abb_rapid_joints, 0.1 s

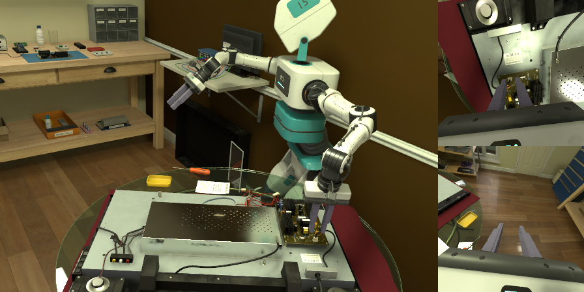R joints 94 29 -88 98 -127 70 58, 637 -61 264, 71 15 -69, 28 -96 8, 44. L joints 51 99 -64 52 107 -91 -147, 215 743 143, -3 -15 -99, 98 -18 0, 25. Torso joints 297. Base. Camera 719 1734 888, -16 -90 -42, -99 14 6
T_ROB_R: MoveAbsJ [94.4,29.0,-88.3,98.5,-126.7,69.5,58.2], vmax, fine, tool0;
T_ROB_R: g_MoveTo 43.5;
T_ROB_L: MoveAbsJ [51.1,99.1,-64.3,51.8,107.1,-91.0,-147.2], vmax, fine, tool0;
T_ROB_L: g_MoveTo 24.7;
Set_torso [297.2];
Set_base [0.0,0.0,0.0];

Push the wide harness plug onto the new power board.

T_ROB_R: MoveAbsJ [96.0,30.2,-87.9,94.6,-117.1,69.5,45.3], vmax, fine, tool0;
T_ROB_R: g_MoveTo 38.5;
T_ROB_L: MoveAbsJ [51.7,105.8,-64.5,68.5,105.7,-84.6,-139.5], vmax, fine, tool0;
T_ROB_L: g_MoveTo 29.7;
